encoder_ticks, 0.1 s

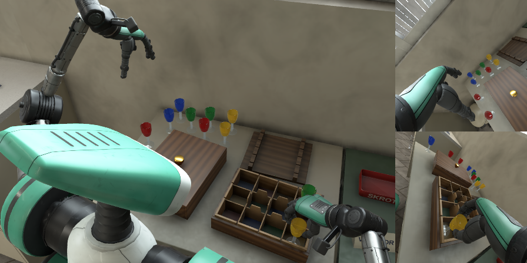R joints 115 97 -97 121 124 -59 -50, 451 -275 98, 9 15 -98, 40 90 18, 34, tips 15 20 125, 24 69 125, 6 68 125, -10 43 56, -22 42 51. L joints 120 50 -46 96 76 -116 36, 517 265 395, 0 1 -100, -100 -1 0, 96, tips 15 12 123, 24 -105 124, 6 -106 125, -10 -40 66, -21 -39 60. Torso joints 149. Base. Camera -97 -338 880, 62 41 -66, 53 -85 -4
3361,3147,949,3426,3461,1381,1478,34,15,20,125,24,69,125,6,68,125,-10,43,56,-22,42,51,3409,2621,1519,3135,2915,726,2462,96,15,12,123,24,-105,124,6,-106,125,-10,-40,66,-21,-39,60,149,0,0,2048

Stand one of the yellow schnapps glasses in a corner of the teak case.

3360,3149,947,3425,3463,1384,1477,37,15,19,124,24,71,125,6,71,125,-10,43,56,-22,42,50,3409,2620,1519,3135,2915,726,2462,96,15,12,123,23,-106,124,6,-106,125,-10,-40,66,-21,-39,59,149,0,0,2048
